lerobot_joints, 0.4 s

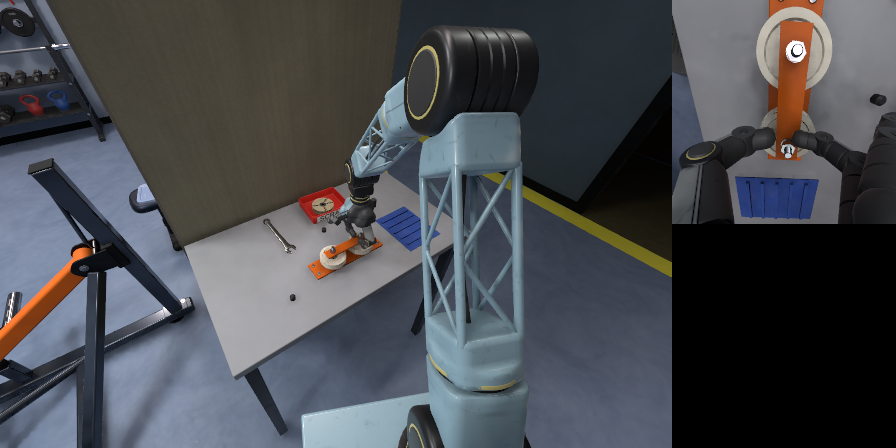R joints 4 32 7 109 -6 40 -19, 686 16 68, 0 -1 -100, 90 43 0, 19, tips 0 -22 158, 30 123 159, 0 20 160, -30 124 157. Torso joints 482. Camera 22 192 788, 72 -11 -69, -15 -99 0
{"j1.pos": 4.1, "j2.pos": 32.0, "j3.pos": 7.1, "j4.pos": 108.7, "j5.pos": -6.3, "j6.pos": 39.8, "j7.pos": -18.5, "grip.pos": 13, "thumb_x.pos": 0.0, "thumb_y.pos": -22.5, "thumb_z.pos": 158.0, "index_x.pos": 30.3, "index_y.pos": 122.9, "index_z.pos": 158.7, "middle_x.pos": 0.0, "middle_y.pos": 20.3, "middle_z.pos": 159.6, "ring_x.pos": -30.3, "ring_y.pos": 124.4, "ring_z.pos": 157.3, "t1.pos": 481.9}

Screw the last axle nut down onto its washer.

{"j1.pos": 6.4, "j2.pos": 32.6, "j3.pos": 7.1, "j4.pos": 107.3, "j5.pos": -6.1, "j6.pos": 40.5, "j7.pos": -20.9, "grip.pos": 13, "thumb_x.pos": 0.0, "thumb_y.pos": -22.8, "thumb_z.pos": 158.2, "index_x.pos": 30.3, "index_y.pos": 124.9, "index_z.pos": 157.2, "middle_x.pos": 0.0, "middle_y.pos": 20.5, "middle_z.pos": 159.6, "ring_x.pos": -30.3, "ring_y.pos": 124.6, "ring_z.pos": 157.3, "t1.pos": 481.9}
